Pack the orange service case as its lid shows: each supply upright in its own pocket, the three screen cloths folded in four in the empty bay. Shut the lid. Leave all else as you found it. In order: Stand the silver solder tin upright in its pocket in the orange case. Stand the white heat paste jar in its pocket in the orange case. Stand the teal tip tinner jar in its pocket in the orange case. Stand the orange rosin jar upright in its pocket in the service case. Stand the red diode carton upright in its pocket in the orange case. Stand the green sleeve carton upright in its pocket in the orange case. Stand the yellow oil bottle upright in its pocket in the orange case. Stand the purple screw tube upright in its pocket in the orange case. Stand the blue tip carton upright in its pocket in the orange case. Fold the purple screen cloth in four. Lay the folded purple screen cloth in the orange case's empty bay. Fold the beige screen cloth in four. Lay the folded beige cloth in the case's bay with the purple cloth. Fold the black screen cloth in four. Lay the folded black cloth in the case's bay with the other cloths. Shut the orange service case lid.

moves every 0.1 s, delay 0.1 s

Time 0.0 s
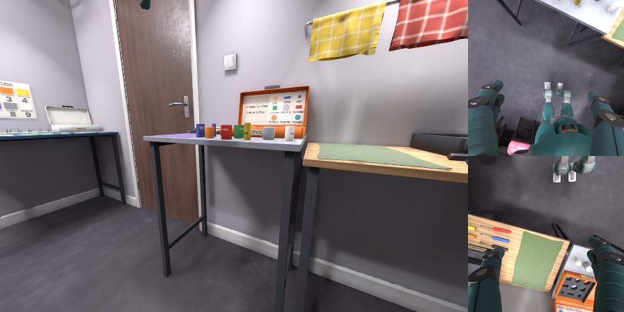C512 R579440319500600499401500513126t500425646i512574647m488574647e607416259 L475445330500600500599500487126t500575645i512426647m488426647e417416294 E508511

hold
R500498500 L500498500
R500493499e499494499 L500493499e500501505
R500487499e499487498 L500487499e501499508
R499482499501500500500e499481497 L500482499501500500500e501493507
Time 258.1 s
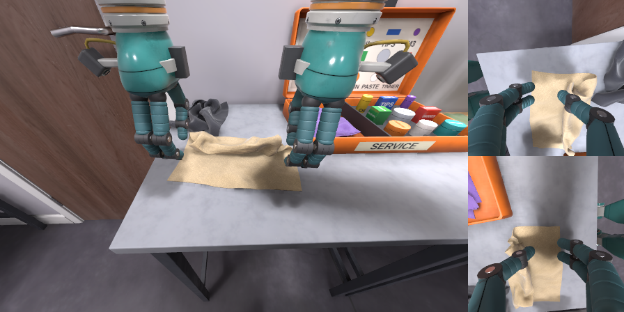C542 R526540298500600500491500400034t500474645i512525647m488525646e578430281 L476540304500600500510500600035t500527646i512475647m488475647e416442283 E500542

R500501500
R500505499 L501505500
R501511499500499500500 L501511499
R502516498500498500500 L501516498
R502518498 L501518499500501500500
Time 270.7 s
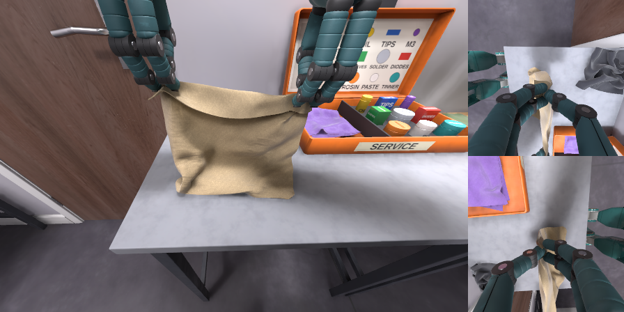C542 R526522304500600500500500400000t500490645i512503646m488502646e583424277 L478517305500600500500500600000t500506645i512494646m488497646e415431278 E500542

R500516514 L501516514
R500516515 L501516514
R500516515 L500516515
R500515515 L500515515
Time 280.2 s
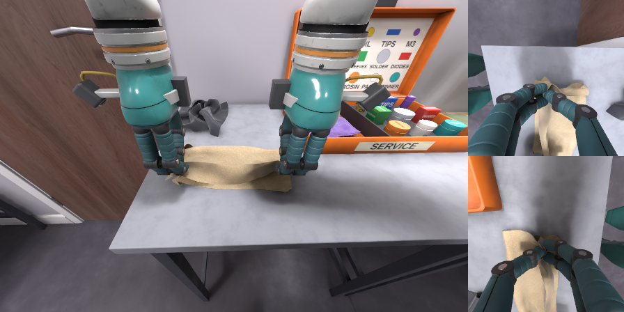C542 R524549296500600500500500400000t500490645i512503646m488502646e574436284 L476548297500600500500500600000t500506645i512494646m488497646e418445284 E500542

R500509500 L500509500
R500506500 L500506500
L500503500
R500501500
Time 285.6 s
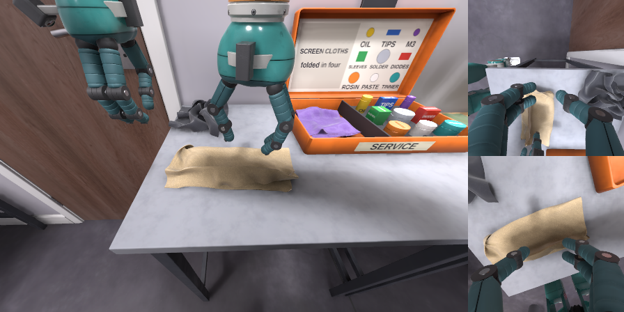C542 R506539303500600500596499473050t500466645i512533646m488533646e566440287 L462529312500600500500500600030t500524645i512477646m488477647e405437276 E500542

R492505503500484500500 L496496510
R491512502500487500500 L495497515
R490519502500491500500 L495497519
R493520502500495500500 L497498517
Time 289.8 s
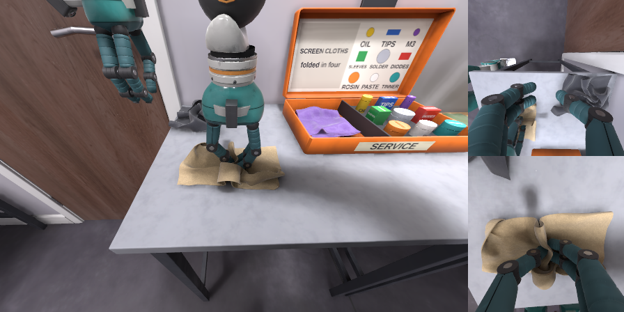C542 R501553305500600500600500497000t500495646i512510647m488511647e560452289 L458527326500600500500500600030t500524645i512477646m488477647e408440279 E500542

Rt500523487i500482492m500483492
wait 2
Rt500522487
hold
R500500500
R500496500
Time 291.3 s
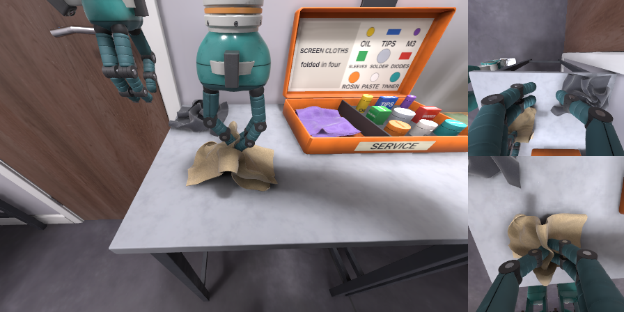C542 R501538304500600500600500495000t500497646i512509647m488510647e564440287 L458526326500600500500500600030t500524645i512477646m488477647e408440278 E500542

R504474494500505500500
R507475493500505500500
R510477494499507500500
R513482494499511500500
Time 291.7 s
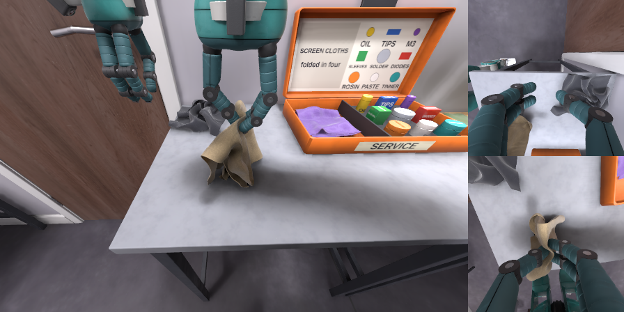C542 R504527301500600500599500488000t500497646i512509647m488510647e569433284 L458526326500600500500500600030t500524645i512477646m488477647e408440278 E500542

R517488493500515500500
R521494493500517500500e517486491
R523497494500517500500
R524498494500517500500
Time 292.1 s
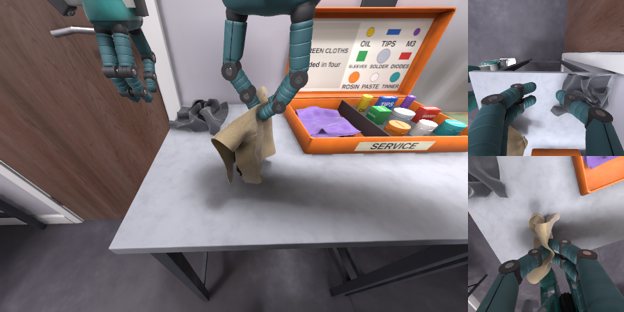C542 R512522298500600500594500466000t500497646i512509647m488510647e576427280 L458526326500600500500500600030t500524645i512477646m488477647e408440278 E500542

R525498493499518500500
R526498493499518500500
R525499494500518500500
R525499495500518500500
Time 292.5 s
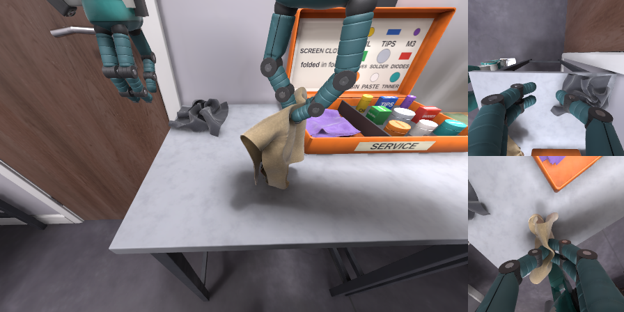C542 R523521296500600500582500442000t500497646i512509647m488510647e586424276 L458527326500600500500500600030t500524645i512477646m488477647e408440278 E500542

R525499496500518500500
R525499498500518499500
R525499500500518499500e517496489
R526500502500518500500e519495487
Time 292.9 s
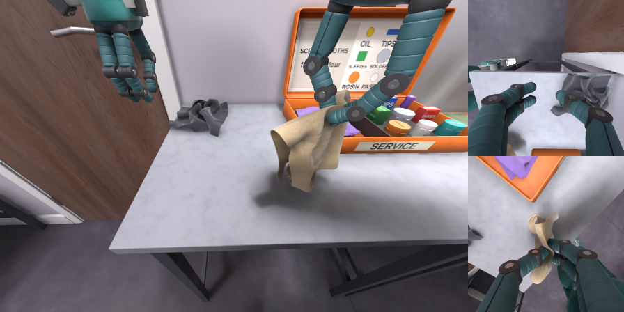C542 R533521294500600500563500422000t500497646i512509647m488510647e594423271 L458527326500600500500500600030t500524645i512477646m488477647e408440279 E500542

R526500503500517500500e519499488
R526500504500517500500e518499488
R527500504499518500500 Le501497500
R526500504500518500500
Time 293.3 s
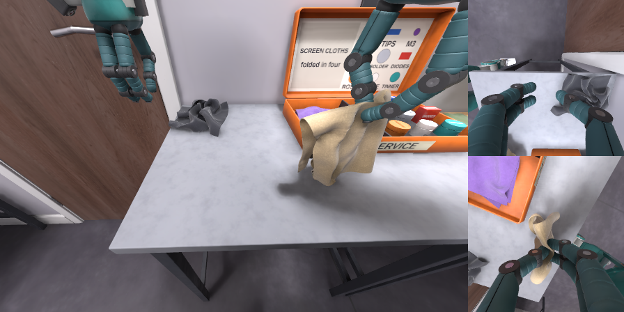C542 R545521295500600500540500409000t500497646i512509647m488510647e602422266 L458527326500600500500500600030t500524645i512477646m488477647e408439279 E500542

R526500504500518500500
R526500504500518500500
R524500504500517500500
R520500503500513499500
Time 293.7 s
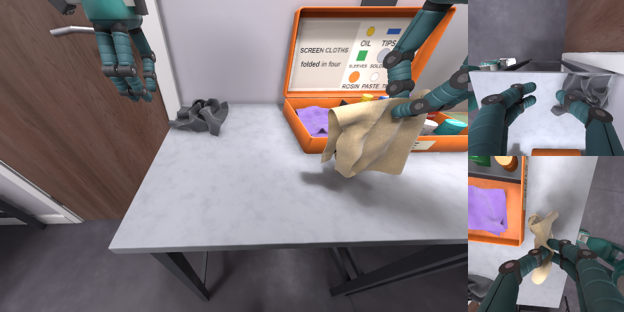C542 R556520297500600500514500401000t500497646i512509647m488510647e610423260 L458526326500600500500500600030t500524645i512477646m488477647e408439279 E500542

R514500502500509499500
hold
R501500500500501500500
hold
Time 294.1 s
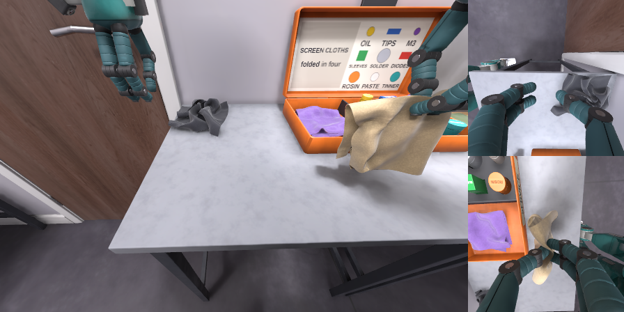C542 R561520298500600500503500400000t500497646i512509647m488510647e612423259 L458526326500600500500500600030t500524645i512477646m488477647e408439279 E500542

R500500500
hold
E489500
E465500
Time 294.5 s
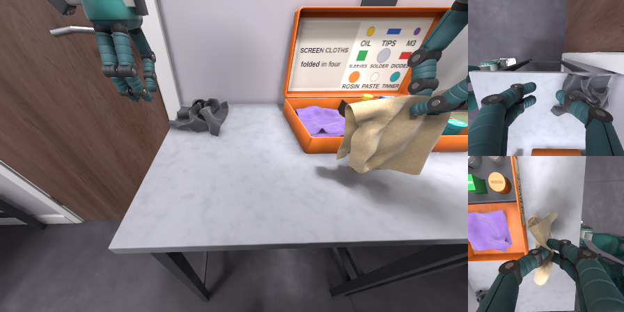C542 R561520298500600500503500400000t500497646i512509647m488510647e612423259 L458526326500600500500500600030t500524645i512477646m488477647e408439279 E500542

E435500
E414500
E415500
E437500
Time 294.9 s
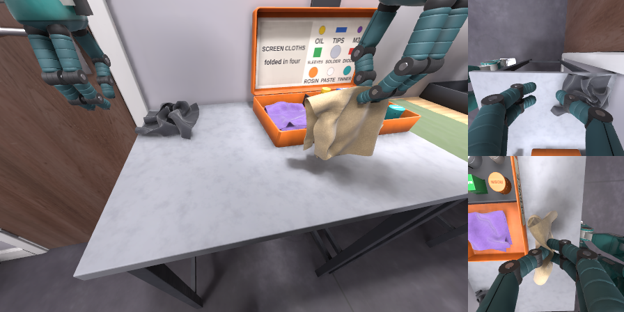C542 R544517309500600500518500402000t500497646i512509647m488510647e600420278 L438523320500600500485500599030t500524645i512477646m488477647e396436266 E485542

hold
hold
hold
hold
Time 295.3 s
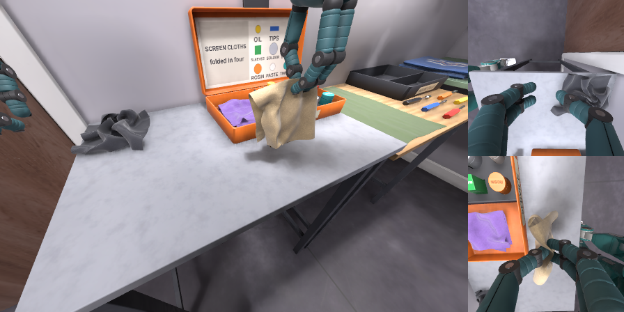C542 R525520315500600500544500410000t500497646i512509647m488510647e587423300 L420526298500600500459500591030t500524645i512477646m488477647e393439235 E475542

hold
hold
R498503506
R495506512
R493509517
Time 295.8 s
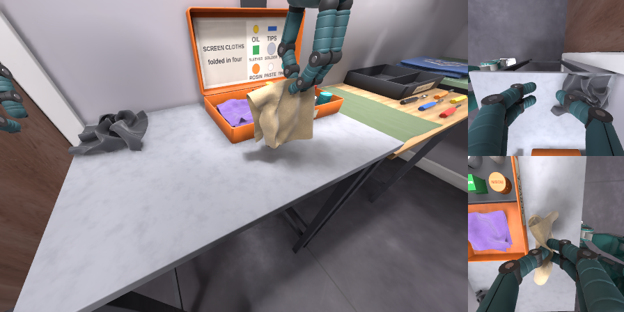C542 R523521317500600500545500411000t500497646i512509647m488510647e585424302 L419526297500600500458500591030t500524645i512477646m488477647e393439234 E475542

R491511520e486507508
R491511520e485505507
R491510520
R491512519
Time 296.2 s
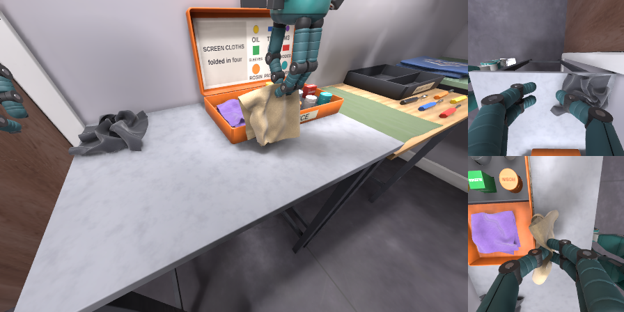C542 R520526325500600500545500411000t500497646i512509647m488510647e578428305 L419526297500600500458500591030t500524645i512477646m488477647e394439234 E475542

R491511518
R491510519
R491510519
R491510518
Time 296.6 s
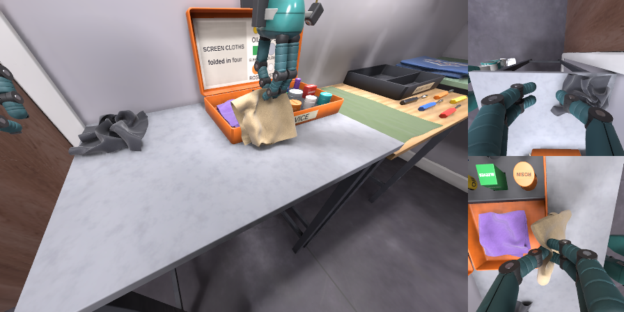C542 R516531333500600500545500411000t500497646i512509647m488510647e573433309 L419527297500600500458500591030t500524645i512477646m488477647e394439234 E475542

R491509518
R491507519
R491506519
R491506518
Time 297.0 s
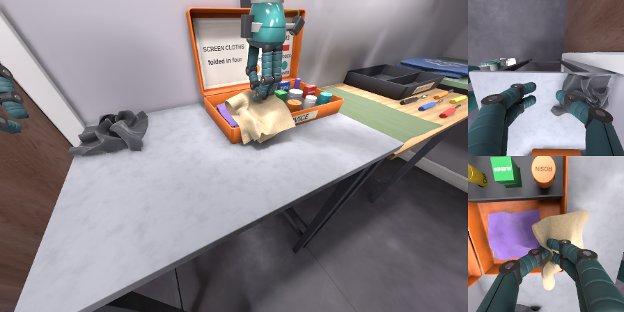C542 R512535342500600500545500411000t500497646i512509647m488510647e567438311 L419527297500600500458500591030t500524645i512477646m488477647e394439234 E475542

R492506518
R492507518
R491507517
R492507515
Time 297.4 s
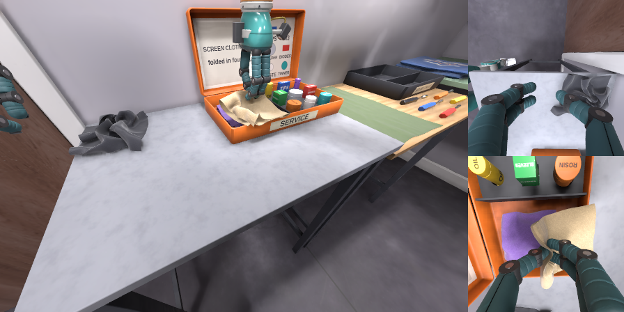C542 R508538349500600500545500411000t500497646i512509647m488510647e561443313 L419527297500600500458500591030t500524645i512477646m488477647e394439234 E475542

R494507513
R495508512
R495509510
R496510509
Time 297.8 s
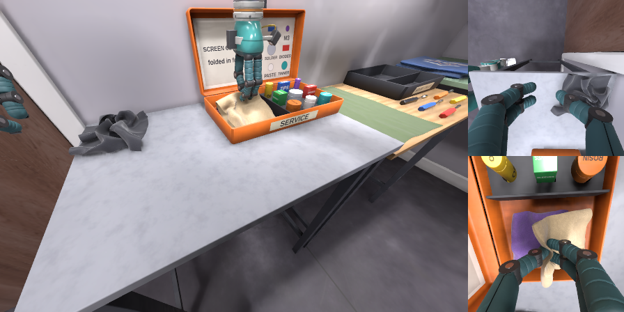C542 R506541355500600500545500411000t500497646i512509647m488510647e557448314 L419527297500600500458500591030t500524645i512477646m488477647e394439234 E475542

R497511508
R498511506
R497511505
R498510504
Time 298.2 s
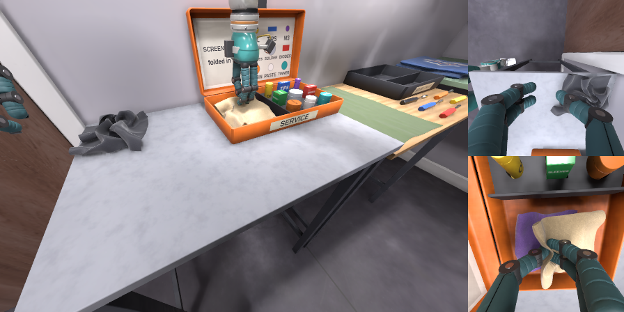C542 R504545358500600500545500411000t500497646i512509647m488510647e554453314 L419527297500600500458500591030t500524645i512477646m488477647e394439234 E475542

R499507503
hold
hold
hold
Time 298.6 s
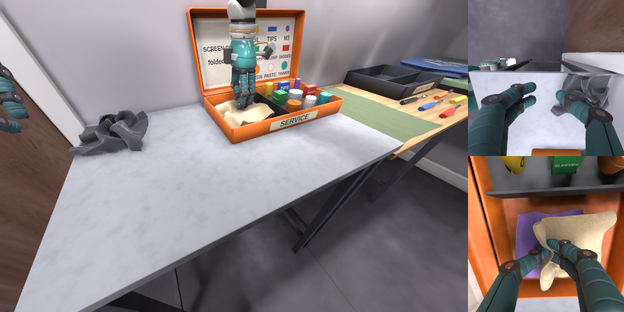C542 R504548359500600500545500411000t500497646i512509647m488510647e553455314 L419527297500600500458500591030t500524645i512477646m488477647e394439234 E475542

R500500501
R499500501t500514491i500488494m500489494
R499500501t500497497i500500498m500500498
R499500501t500484500i500509500m500508500
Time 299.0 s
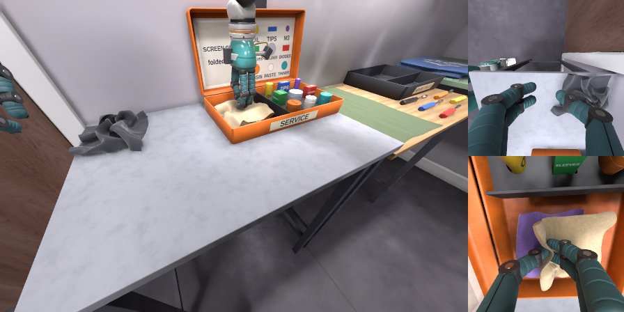C542 R504548359500600500545500411000t500496645i512509646m488510646e553455314 L419527297500600500458500591030t500524645i512477646m488477647e394439234 E475542

R499500501t500482501i500511501m500511501
R499500501t500485501i500510501
R500500502t500494500i500505500m500505500
R500500502m500501500
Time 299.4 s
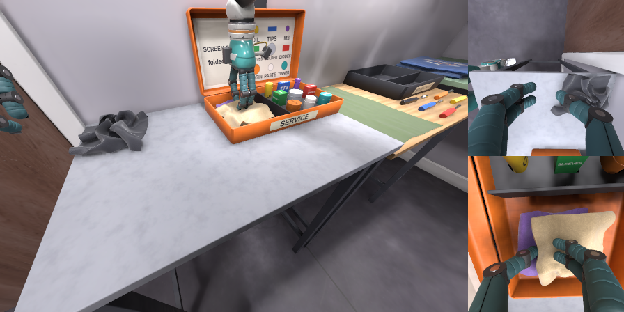C542 R503548360500600500545500411025t500478645i512520647m488520647e552455314 L419527297500600500458500591030t500524645i512477646m488477647e394439234 E475542

hold
R499500501
hold
hold
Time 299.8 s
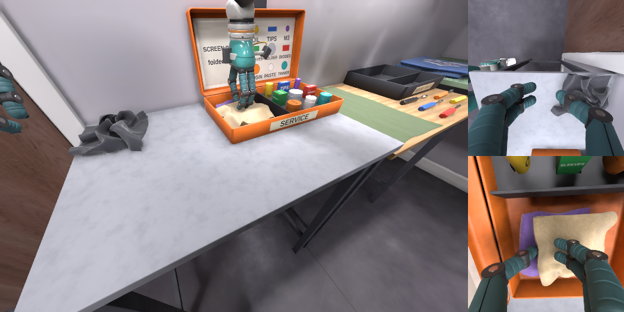C542 R503548360500600500545500411025t500478645i512520647m488520647e552456314 L419527297500600500458500591030t500524645i512477646m488477647e394439234 E475542

hold
R500498501
R499496502
R498495503
R498494504
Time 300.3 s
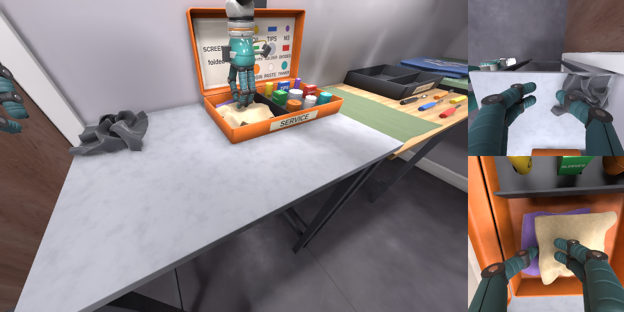C542 R503547361500600500545500411025t500478645i512520647m488520647e551456314 L419527297500600500458500591030t500524645i512477646m488477647e394439234 E475542

R497494506
R497494506
R497495506
R497494507
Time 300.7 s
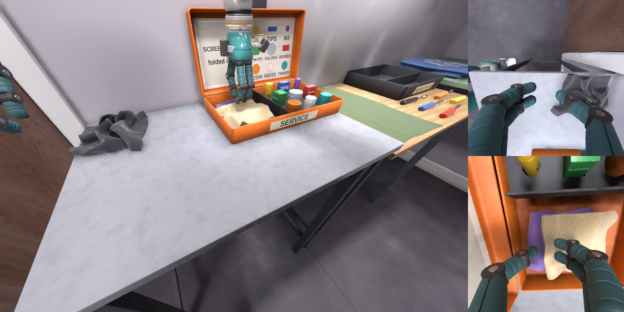C542 R502544364500600500545500411025t500478645i512520647m488520647e549456314 L419527297500600500458500591030t500524645i512477646m488477647e394439234 E475542

R497489505
R498482502
R499474498
R499471493
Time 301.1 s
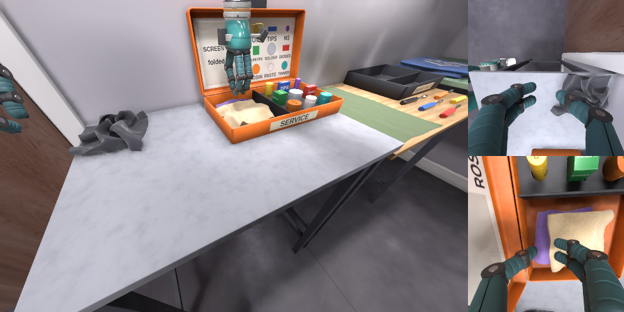C542 R501537364500600500545500411025t500478645i512520647m488520647e549452314 L419527297500600500458500591030t500524645i512477646m488477647e394439234 E475542

R499474485e510473497
R499479477e513472496
R499482472e515474495
R499483472e513477495
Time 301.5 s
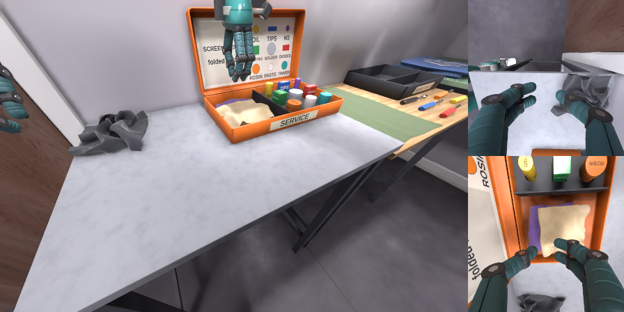C542 R500527356500600501545501411025t500478645i512520647m488520647e555441312 L419527297500600500458500591030t500524645i512477646m488477647e394439234 E475542

R499487476e510482495
R499492483
R499495492
hold
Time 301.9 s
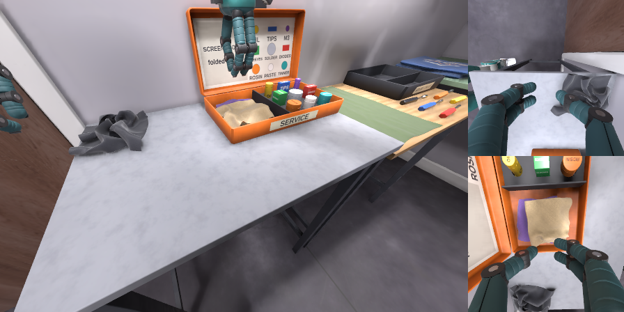C542 R500522348500600501545500411025t500478645i512520647m488520647e558435311 L419526297500600500458500591030t500524645i512477646m488477647e394439234 E475542

hold
hold
R494500494t500496500i500504500m500505500
R486500487t500495500i500505500
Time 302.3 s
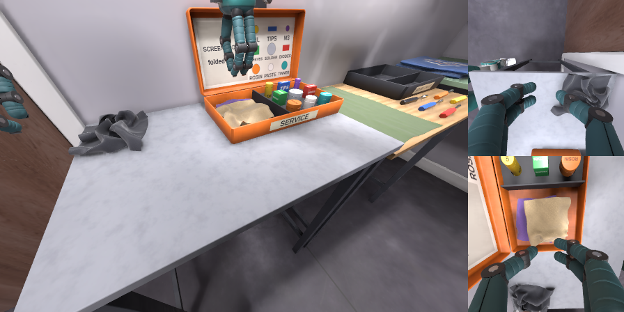C542 R499523347500600500545500411026t500478645i512521647m488521647e557435311 L419527297500600500458500591030t500524645i512477646m488477647e394439234 E475542

R478501480500501500500t500496500i500504500
R472502475
R470502473500501500500
R469502473500501500500
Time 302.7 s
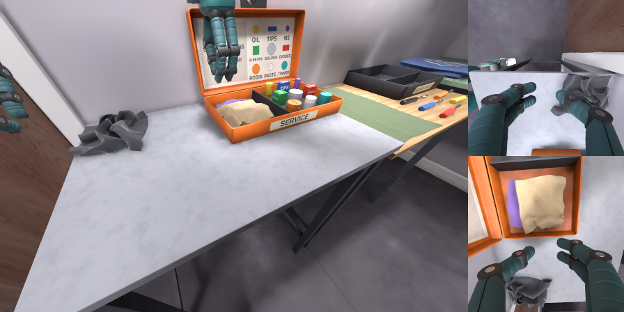C542 R488523337500600500544500410034t500474645i512525647m488525647e550434309 L419527297500600500458500591030t500524645i512477646m488477647e394439234 E475542

R468502474500502501500
R468504474
R468507475e471501493
R467509478
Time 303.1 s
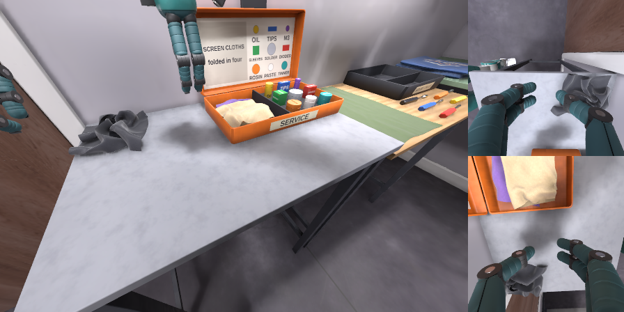C542 R474525326500600500542500409034t500474645i512525647m488525647e539434307 L419527297500600500458500591030t500524645i512477646m488477647e394439234 E475542

R466510479
R468510480
R474508484
R481506489
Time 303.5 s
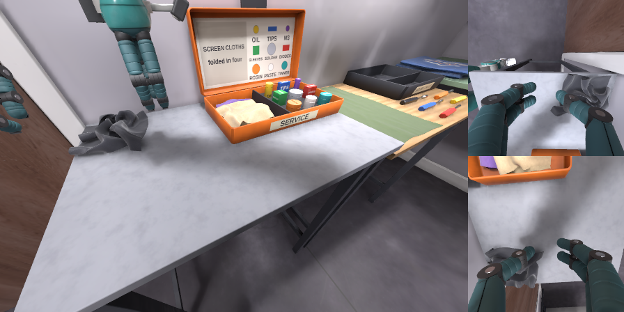C542 R460529318500600500542500409034t500474645i512525647m488525647e526438304 L419527297500600500458500591030t500524645i512477646m488477647e394439234 E475542

R490504494
hold
hold
hold
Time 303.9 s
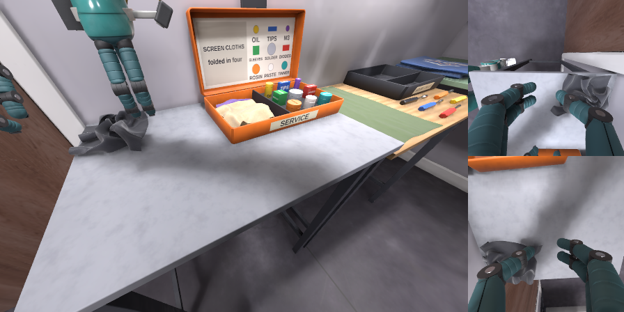C542 R458530316500600500542500409034t500474645i512525647m488525647e524439303 L419527297500600500458500591030t500524645i512477646m488477647e394439234 E475542

hold
E502500
E519500
E549500
E581500
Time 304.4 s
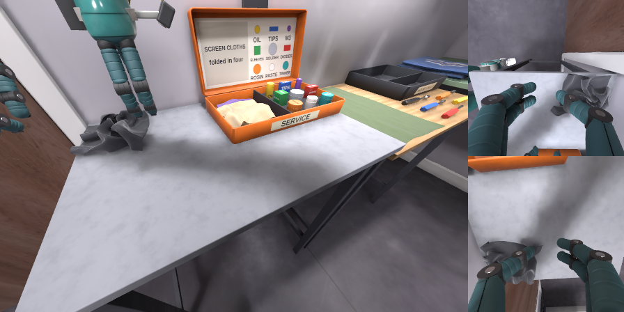C542 R458530317500600500541501409034t500474645i512525647m488525647e525439303 L419527298500600500459500591030t500524645i512477646m488477647e394439234 E477542

E602500
E604500
E584500
E551500
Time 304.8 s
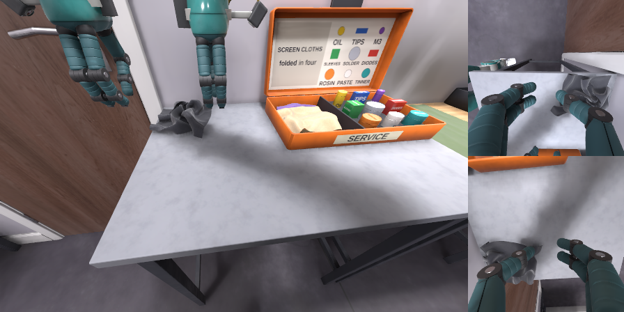C542 R487527329500600500509500400034t500474645i512525647m488525647e545436293 L444524324500600500492500600030t500524645i512477646m488477647e399436273 E501542

hold
hold
hold
hold
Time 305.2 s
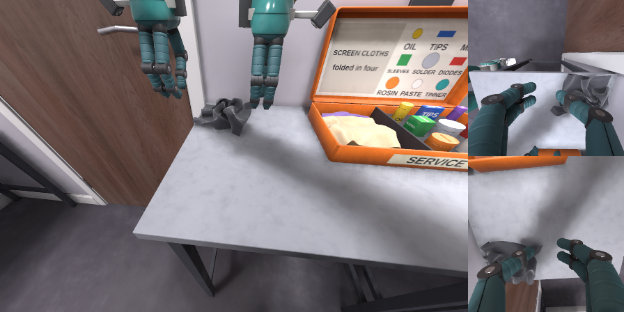C542 R515529324500600501486501401034t500474645i512525647m488525647e564438277 L472526329500600500514500599030t500524645i512477646m488477647e416439290 E508542

hold
hold
R497504500499500500500 L502505505500502499500t500499500i500501500m500501500
R493508501498500500500 L504510511500504499500t500495499i500504499m500505499
R489514501497500500500 L506517517500506500500t500497500i500503500m500504500
